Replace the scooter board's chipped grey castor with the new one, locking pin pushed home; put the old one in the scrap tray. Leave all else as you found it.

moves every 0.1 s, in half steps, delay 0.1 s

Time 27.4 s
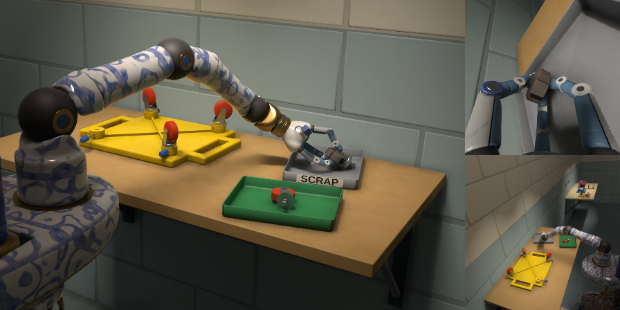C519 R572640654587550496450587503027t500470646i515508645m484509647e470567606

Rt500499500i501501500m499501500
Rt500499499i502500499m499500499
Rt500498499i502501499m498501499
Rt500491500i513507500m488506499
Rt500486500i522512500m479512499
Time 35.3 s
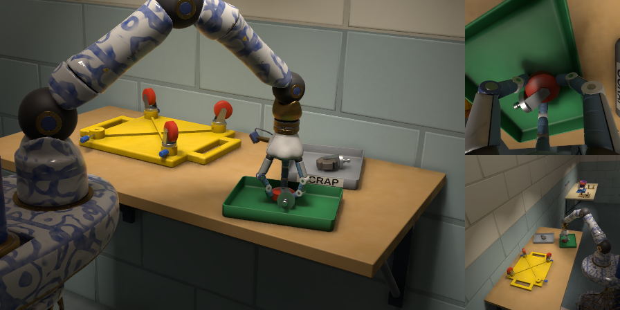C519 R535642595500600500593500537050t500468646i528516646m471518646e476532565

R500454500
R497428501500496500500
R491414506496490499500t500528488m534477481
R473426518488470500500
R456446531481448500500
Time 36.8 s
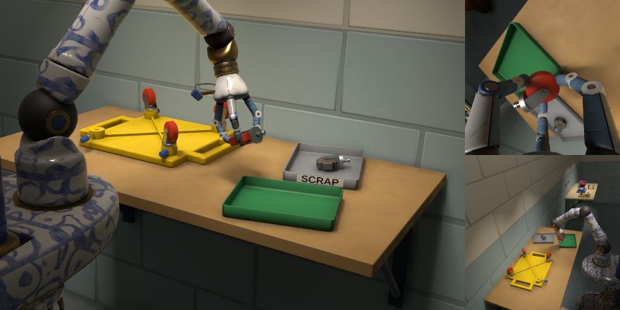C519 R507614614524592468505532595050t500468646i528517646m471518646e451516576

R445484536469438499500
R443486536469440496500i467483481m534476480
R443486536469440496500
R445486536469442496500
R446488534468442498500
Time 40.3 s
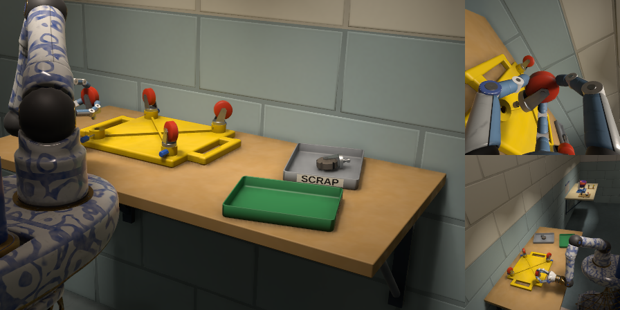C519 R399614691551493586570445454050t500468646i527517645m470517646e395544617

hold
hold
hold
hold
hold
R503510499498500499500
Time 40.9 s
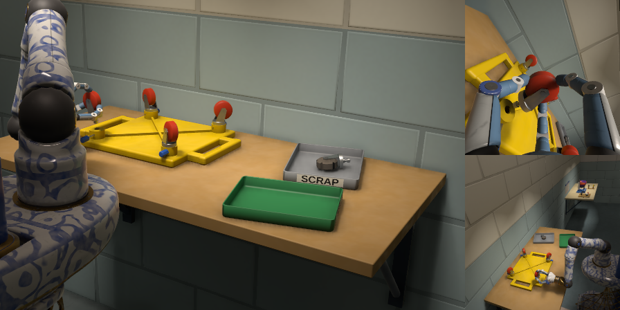C519 R400616692550493586570445455050t500468646i527517645m470517646e395546618

R504520501497500498500
R502522501497500498500
R500518500t499528487i469481483
R500516500
R500516500
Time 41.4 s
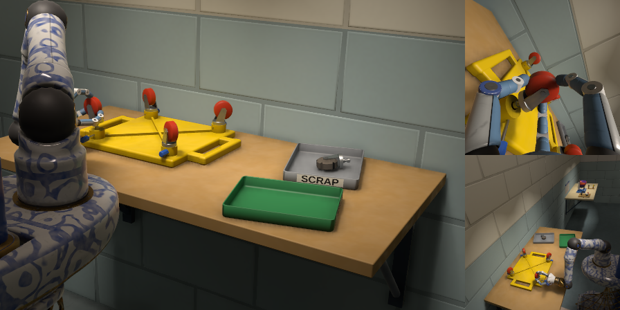C519 R400621692550494586569443456050t500468646i527516646m470517646e394550619

R500518500e503518509
R501518498
R502518501
R500514500
R500510500
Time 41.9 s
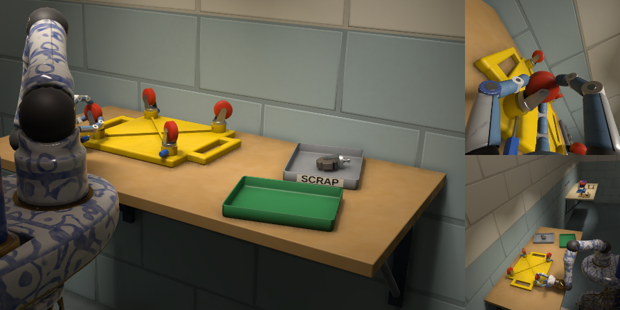C519 R400626692550494586569443456050t500468646i527516646m470518646e394554621

hold
R500500500498500499500t499528488i469482483m536477479
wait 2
Rt499521492i476485489m528483487
Rt500507498i491495497m510494497
Rt500499500i500500501m500500501
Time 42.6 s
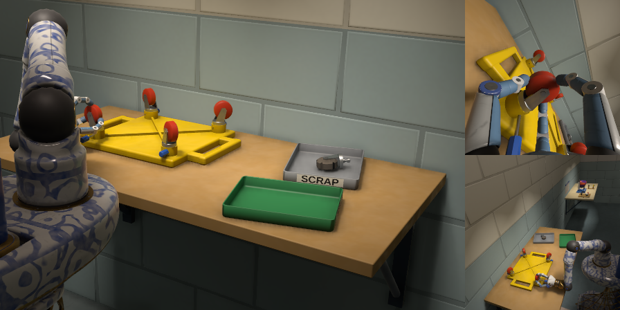C519 R400626692550494586569442456050t500468646i528517646m470518646e394554621

Rt500499500i501500500m499500500
Rt500499500i501501500m499501500
Rt500498499i501501499m498501499
Rt500494500i504502500m496502500
Rt500488500i511506500m491505500
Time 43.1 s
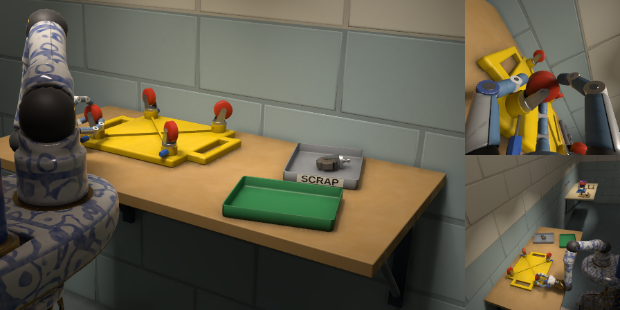C519 R400627692550494586569442456057t500464646i531518646m468520647e394554621

Rt500490501i509505501m493503500
R500500500i506503500
hold
hold
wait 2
R493488486502502501500
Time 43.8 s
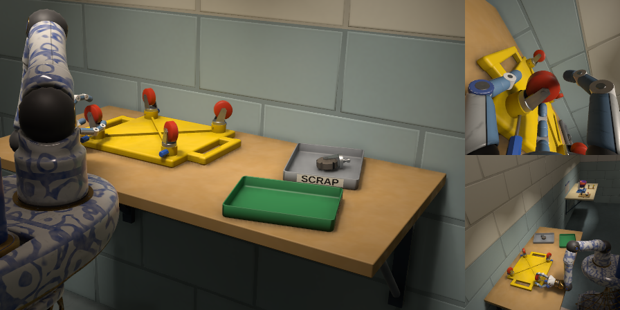C519 R400627692550495587569442457076t500454647i540523646m460523647e394555621

R486474474506502506500
R488458478515508522500
R496448492525514538500e515472491
R500442500531518547500e522474493
R502440501535520552500e517472489
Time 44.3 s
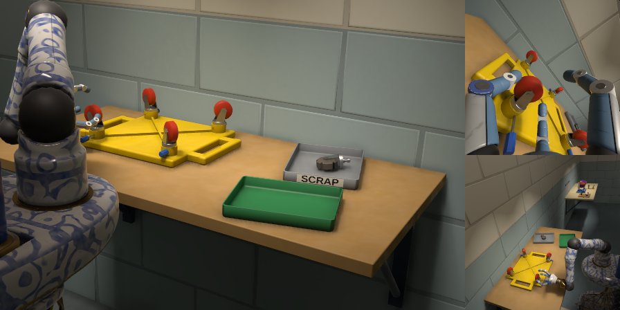C519 R398617688557494582575463445076t500454647i540523646m460523647e395549619

R502442501537520553500e499468483
R501446503537520553500e496470481
R501452503538520551500e504476486
R503456502538522551500e513482492
R503460502538522551500e516484494
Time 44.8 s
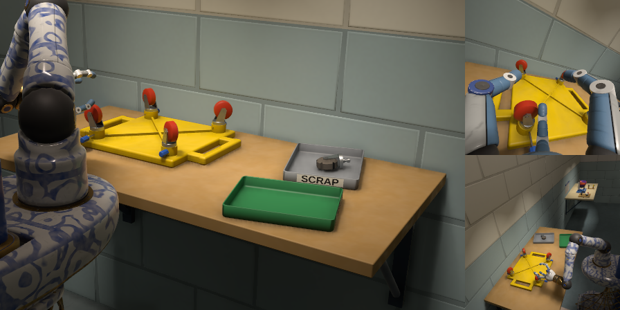C519 R399603688573501569567522429076t500454647i540523646m460523647e397541615

R503462502538522551500
R503466502539522550500
R503470502539524550500
R502472504539524550500
R503474502537526549500e518490498
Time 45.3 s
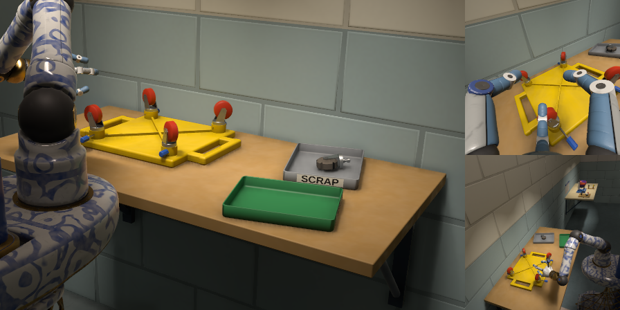C519 R400595688582517555529571436076t500454647i540523646m460523647e400537613

R503478502537526549500e520492499
R503482502537528549500e517492497
R503484502537528549500e517492497
R503486502536530548500
R505488503536532548500
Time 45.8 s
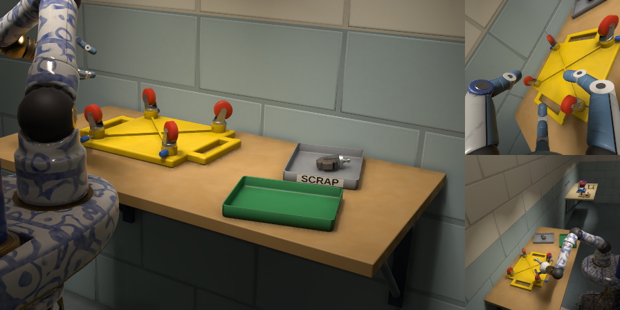C519 R400590689582538543477590464076t500454647i540523646m460523647e405535612

R505492503535534545500
R505496503535536545500
R505500503534536544500
R505502503532538545500
R506504502532540545500e529500500
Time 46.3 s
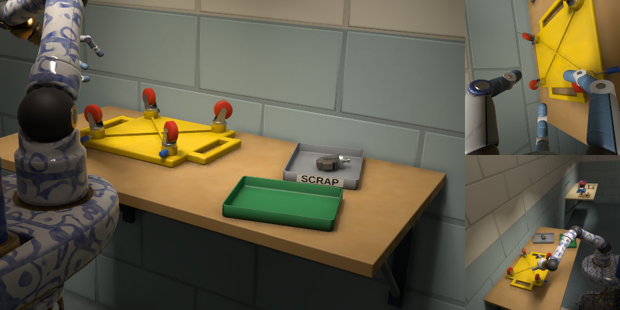C519 R401590689572561532433573512076t500454647i540523646m460523647e410533611

R507508504529542543500
R507512504527544542500
R505516503526546541500
R508518503526548541500
R507522504524548540500
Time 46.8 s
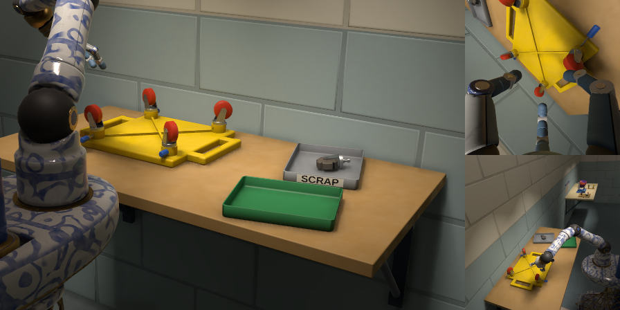C519 R402594690558578524425539553076t500454647i540523646m460523647e415533612

R507526504521550538500
R507530504518552538500
R507532504516554537500e533514508
R508536503513556535500
R507540504511558534500
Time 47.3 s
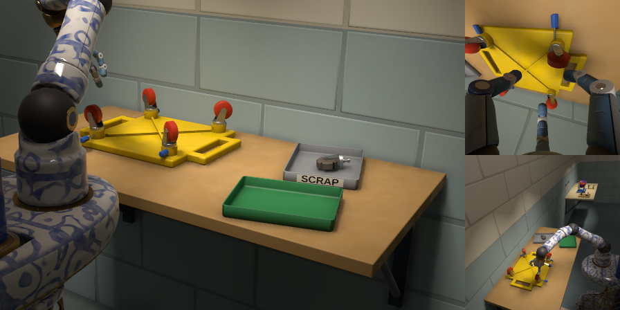C519 R403602691538591516453504588076t500454647i540523646m460523647e423535612

R506544506510558533500
R508546506508558532500
R509550504506560530500
R508552503505560529500
R505548503502552526500e533524508
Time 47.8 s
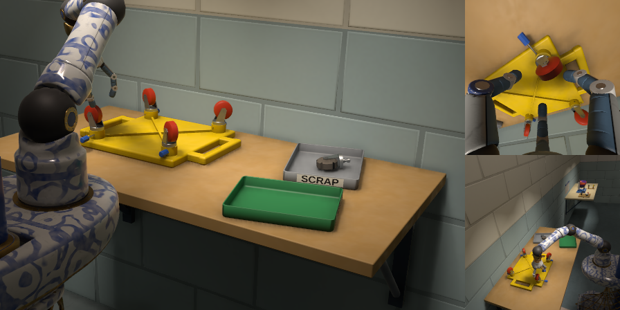C519 R404615692516598508508491599076t500454647i540523646m460523647e430540615

R505540503502544523500
R505530503501532517500
R503520502501522510500
R502508501501510506500
hold
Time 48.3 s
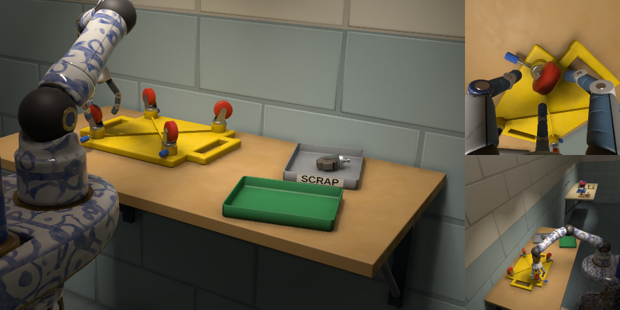C519 R405624692503600505541494591076t500454647i540523646m460523647e436545616

R501498498500500500500
hold
Rt500487500i505503500m496502500
Rt500489501
Rt500482499
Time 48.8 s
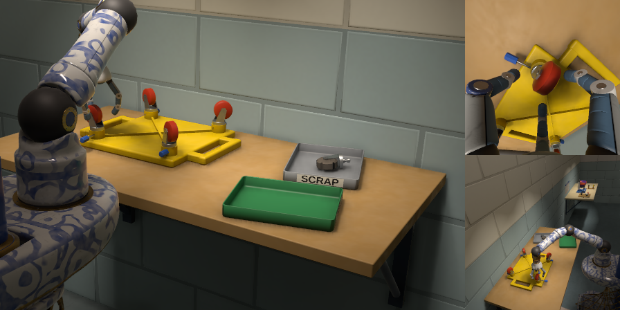C519 R405624692503600505541494591087t500444647i543525646m458524647e436545616

Rt500486499
Rt500487499
Rt500491499
Rt500492499
Rt500492499
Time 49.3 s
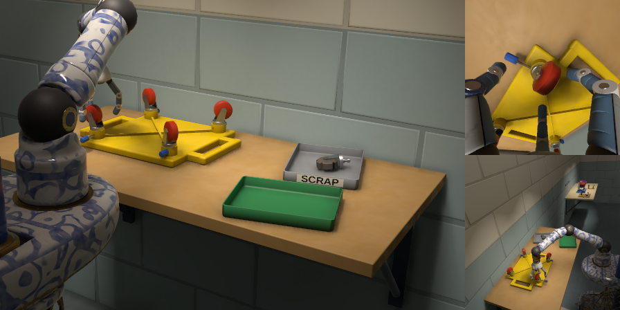C519 R405624692503600505541494591100t500427646i545526646m457525647e436545616

Rt500493499
Rt500493499
Rt500494499
Rt500493498
Rt500493498
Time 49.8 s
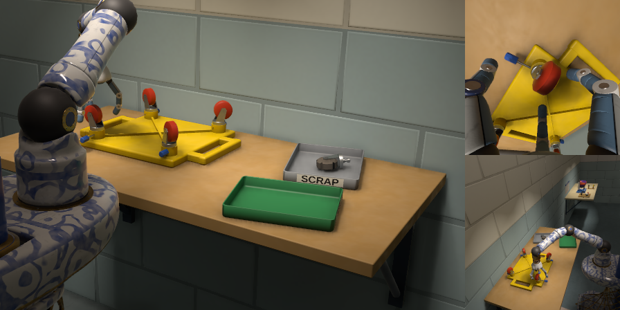C519 R405624692503600505541494591109t500414644i545526646m457525647e436545616

Rt500500501
Rt500490495
Rt500480487
Rt500478484
Rt500484487
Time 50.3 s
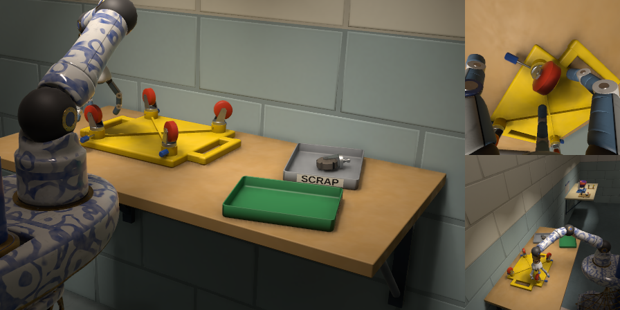C519 R405624692503600505541494591120t500397635i545526646m457525647e436545616

Rt500490491
hold
Rt500496496
Rt500499499
Rt500501500
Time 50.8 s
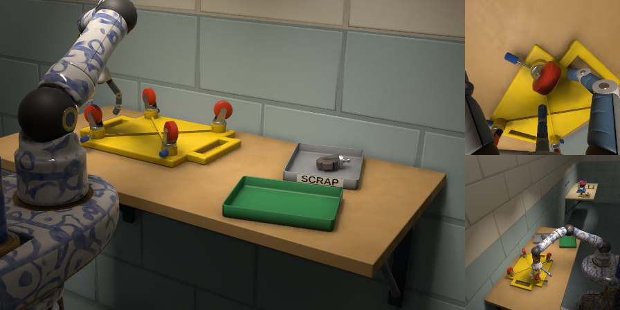C519 R405624692503600505541494591129t500384623i545526646m457525647e436545616

Rt500502502
Rt500503502
Rt500503502
R500502500
R497518501t500502501
R494536501499498502500
R494552501
R499558502
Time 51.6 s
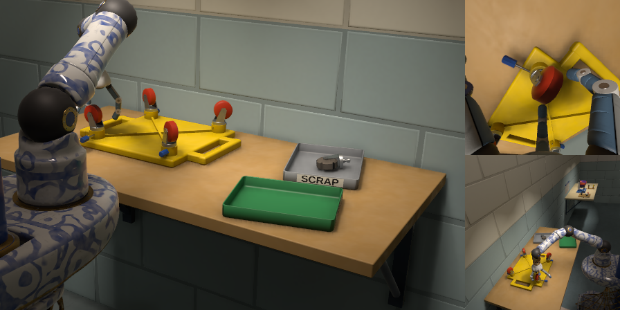C519 R404629693502600505540495591126t500388626i545526646m457525647e436546617

R500550500
R498534499
R500516500500500500500
hold
R500500500
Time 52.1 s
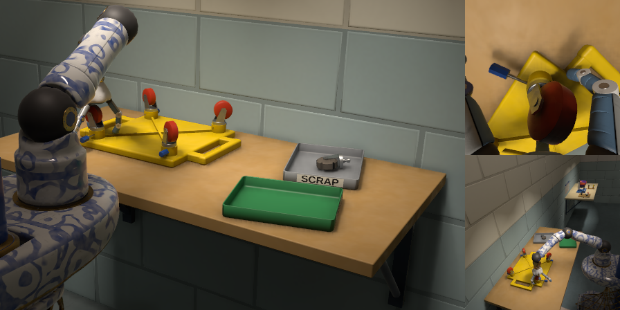C519 R404638693502600505540495591126t500388626i545526646m457525647e436551619

hold
Rt500504504i491495500m509495500
Rt500516513i488493501m512493501
Rt500522516i489493501m512493501
Rt500521513i489493500m511494500
Rt500523511i489493500m504498499
Rt500522508i490495499m512493498
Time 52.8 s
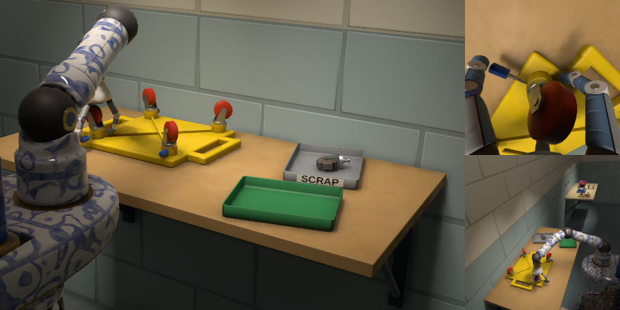C519 R404638693502600505540495591093t500409642i532519647m469518648e436551619

R502500501t500527509m511493499
Rt500529506i496498499m510494499
Rt500530505i493494499m512492498
Rt500530504i490490497
Rt500529504i490485496
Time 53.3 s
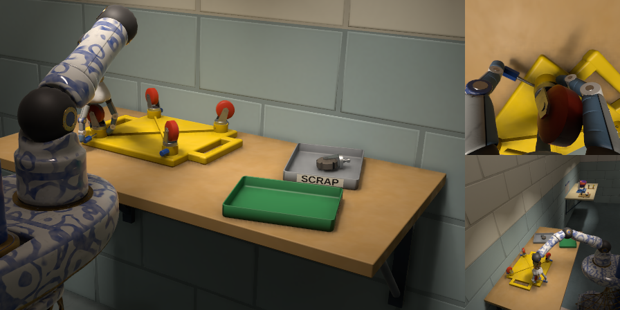C519 R403638692502600504541495591077t500426649i526519648m473518649e436551619

Rt500529503i489481494
Ri490479494
Ri490479493m513488495
hold
Ri496508500m514488495
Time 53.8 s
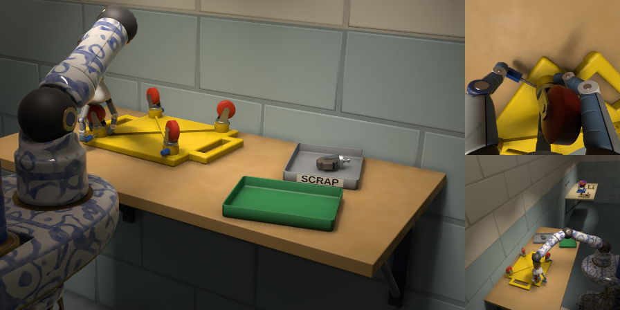C519 R404638692502600504541496591065t500436651i524503645m472520650e436551619

Rt500515501i504517504m516487494
Rt500508500i508520505m508495497
Rt500504500i503507501
Ri500499500
Ri498495499
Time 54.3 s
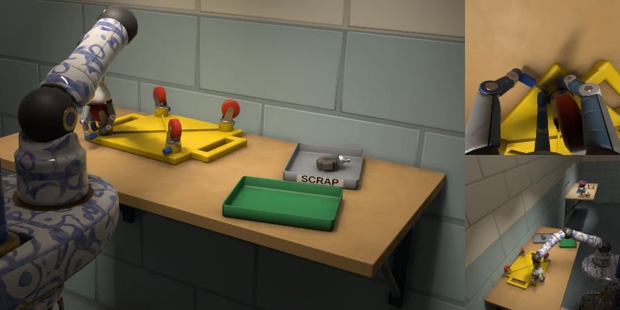C519 R404638692502600504540495591047t500453652i525519648m486508644e436551619

hold
Rt500488498i511504499m491506502
Rt500474496i512506500m489507502
Ri512506501m489507502
Rt500480496i511506500m489507501
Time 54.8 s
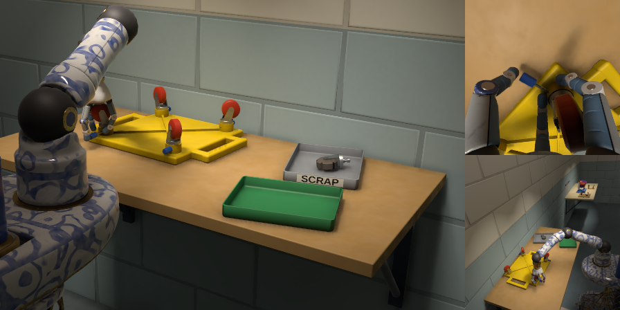C519 R404638693502600505540495591062t500442651i531518647m480511646e436551619

Rt500486496m489507500
Rt500488497m489507500
Rt500491498m491505500
Rt500492498
Rt500492497
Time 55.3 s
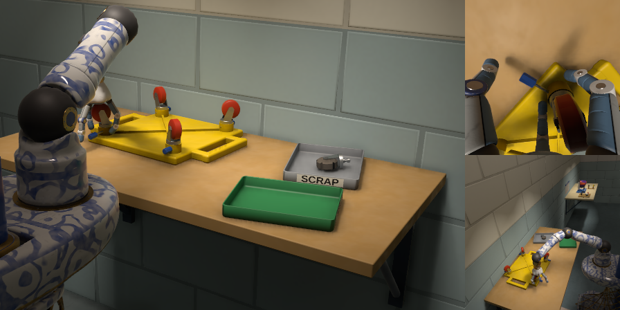C519 R404638693502600505540495591100t500416645i541524647m464521647e436551619

Rt500491496
Rt500492496
hold
Rt500498499
R502500501t500501500
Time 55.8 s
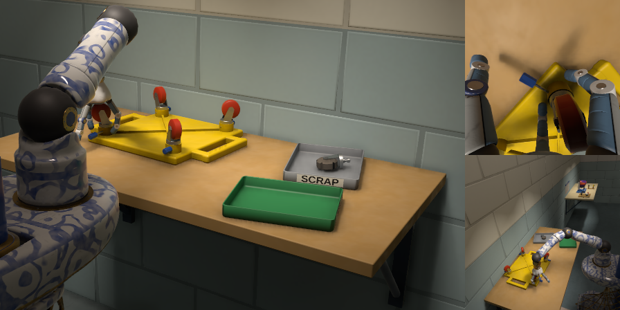C519 R404638693502600505540495591110t500404640i542524647m462522647e436551619

R505500511501502498500
R510500521501504498500
R513500528503506499500
R515498529503506499500
R512498525503506499500
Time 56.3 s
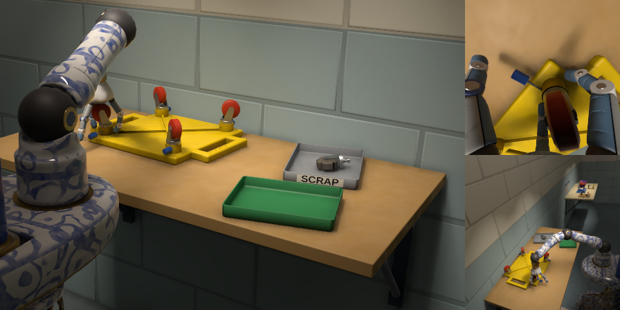C519 R406638697503600505542494590109t500405640i542524647m462522647e434553621

R508500520503506499500
R507500512
R502500504501500498500
R502498501
hold
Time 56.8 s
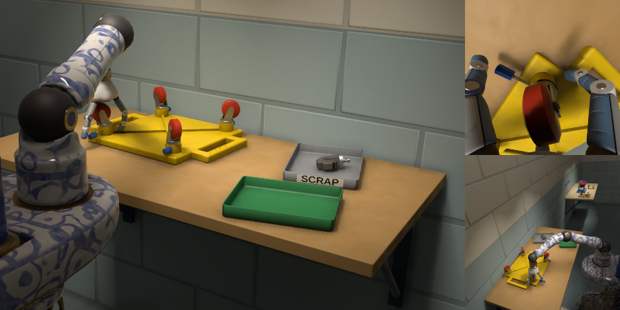C519 R408638701504600507546492589109t500405640i542524647m462522647e433556622

hold
hold
Ri488493500m510494501
Ri489493501
Ri489494500m511494500
Ri489494500m512493499
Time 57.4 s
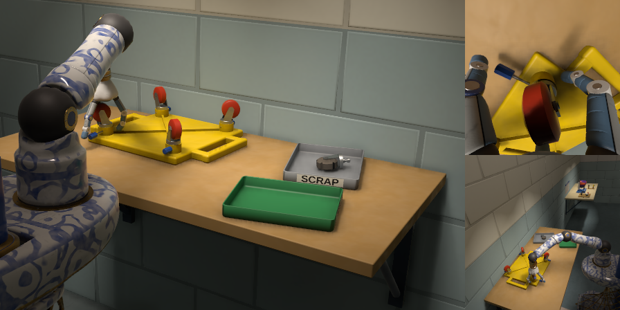C519 R408638701504600507545492589098t500405640i534520647m468519648e433556622

Ri490494499
Rt500499500
R498500499i495497499m510494498
Ri491496498m513493496
Ri488494497m514492495
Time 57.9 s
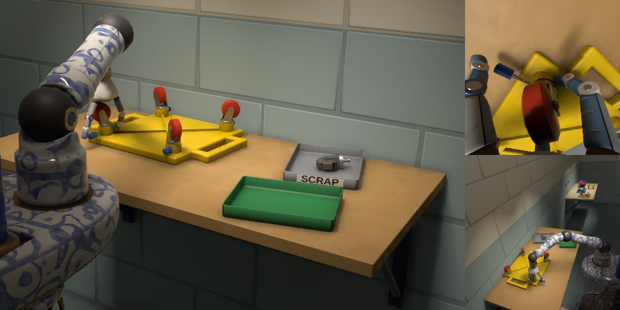C519 R408638701504600507545492589086t500403640i525514647m476514648e433556622

Ri486494497m516492494
Ri484496496m517493493
Ri482497495m518494493
Ri481500494m518496493
R494500491e508498496
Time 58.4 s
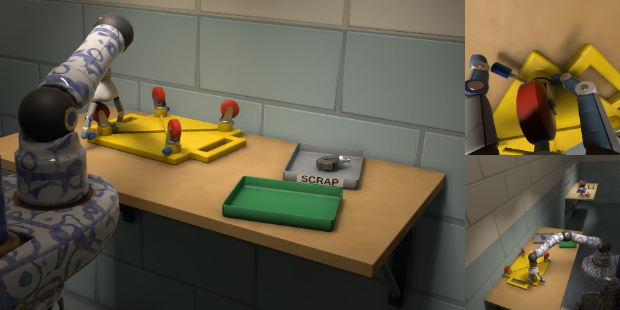C519 R408638701504600507545492589082t500404640i524511648m477511648e433556622

R489500483500498500500
R487500480500496500500
R484500477
R484500480500498500500
R487500484500498500500
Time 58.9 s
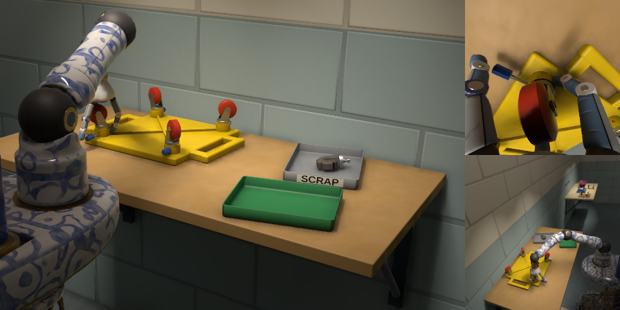C519 R405638697504600508543491590083t500404640i522513648m477513648e434552620

R492500490
hold
R498500499499500502500
hold
hold
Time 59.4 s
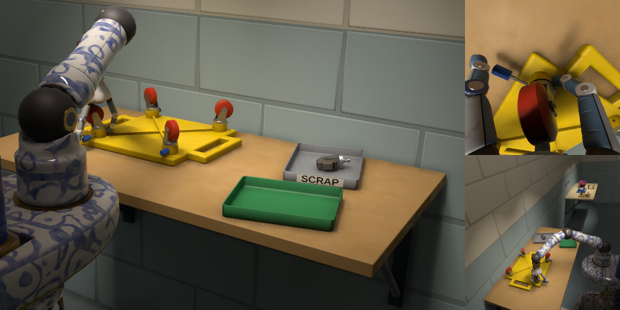C519 R404638695504600508542492590083t500404640i522513648m477513648e435551620

Rt500511506i499500499m505497498
Rt500511504i499499497m508496496
Rt500516507i498500497m512494495
Rt500517506i496501497m515494494
Rt500527508i492500497m517493493
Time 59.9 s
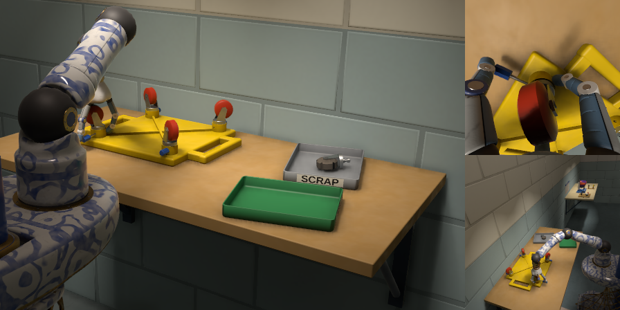C519 R404638695503600507542492590078t500413644i525513647m476513647e435552620

Rt500530508i488498497
Rt500531507i486496497m515489493
Rt500531506i488494498m513486494
hold
hold
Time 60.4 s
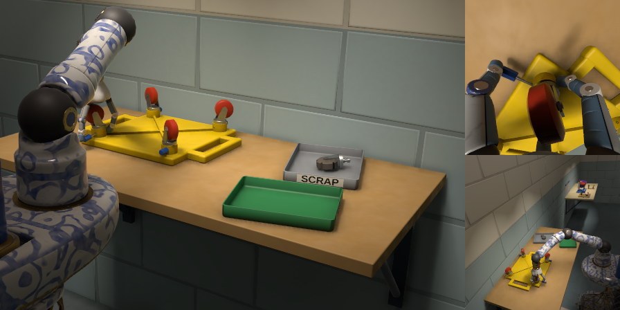C519 R403638695503600507543493590076t500424649i525520648m476519648e435552620

hold
R503502502498500499500
R503500502497502501500
R503500502496502502500
R504500501495502504500
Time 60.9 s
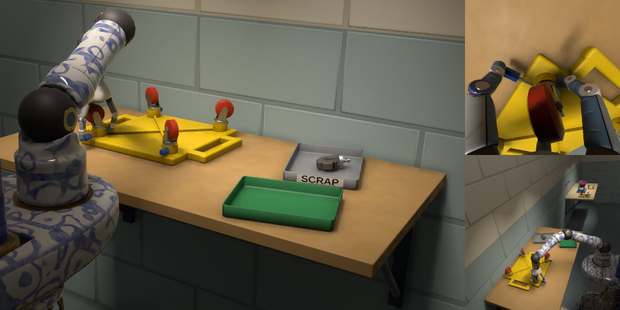C519 R403638695503600505544494590073t500428650i525520648m476519648e434552620

R501502498495502504500
R500500500496502502500t500512501m512488494
R500500500497502501500t500509501i490495497m511490496
Rt500506501i491497498m510492497
Rt500505501m509494497
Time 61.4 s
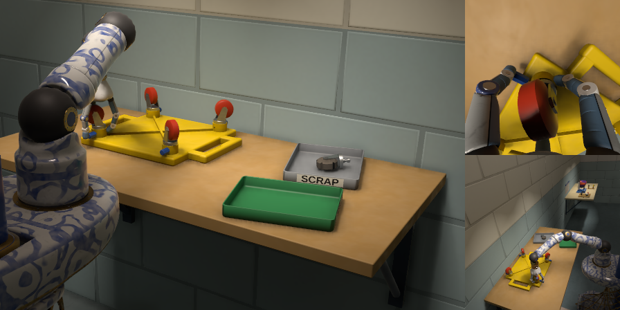C519 R404638696500600501546499589060t500442652i524515648m476515648e434555621

Ri492498498
Rt500493498i495496498m505495498
Rt500494496i491493496m508493497
Rt500492495i488491494
Rt500503497i484492493m508494497
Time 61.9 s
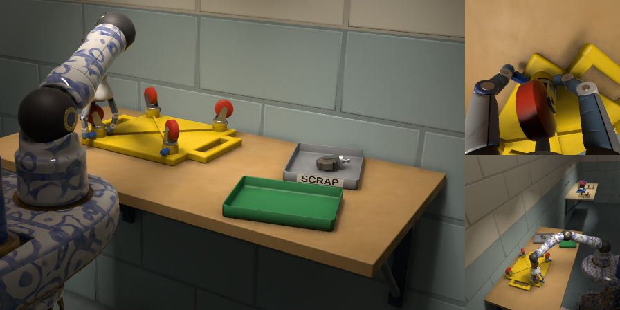C519 R404638696500600501546499589062t500438651i524513648m475514648e434555621

Rt500508500i483494493
Rt500509502i482497493m508496497
hold
hold
hold
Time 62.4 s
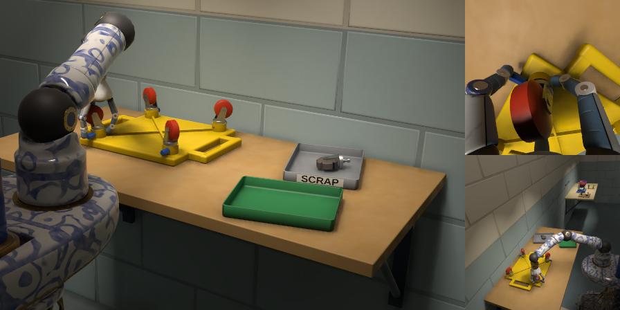C519 R403638695500600501546499589060t500439649i521510647m473512648e434555621

hold
Rt500483497i510506500m491505500
Rt500489499i509505499m490506499
Rt500489498m490506499
Rt500494500i505503500m497503500
Ri501501501m503501500
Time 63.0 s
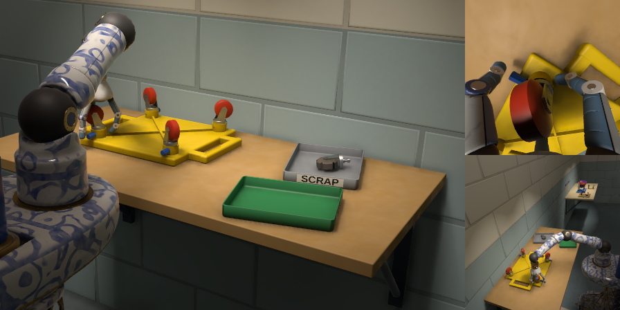C519 R404638695500600501546499589081t500427648i529515646m464518647e434555621

Rt500495500i499500501
Rt500493498m504499499
Rt500491497i498500500
Rt500494498
hold
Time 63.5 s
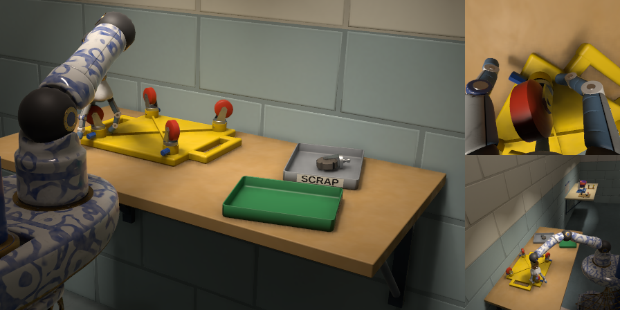C519 R404638695500600501546499589086t500415646i528516647m469518647e434555621

hold
R508500506501498498500
R515500510502496497500
hold
R503500502
hold
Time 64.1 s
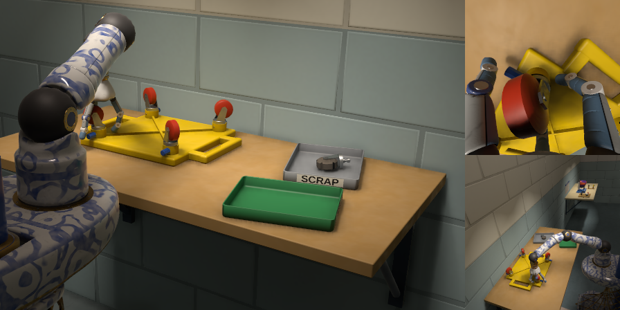C519 R406638697501600502545497589087t500414646i528516647m469517647e434555622

hold
Rt500505500i492495500m508496500
Rt500506501m507496502
Rt500508502m507496502
Rt500512502m509495501
Rt500511501m510494499
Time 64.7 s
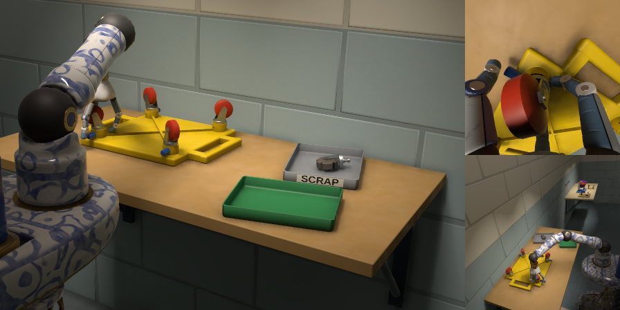C519 R406638697502600502545497589071t500422647i521512647m476514648e434555622

Rt500510500m511494498
Rt500511500m512494497
Rt500515500
Rt500518500m510494496
Rt500521499i498500499m511492494
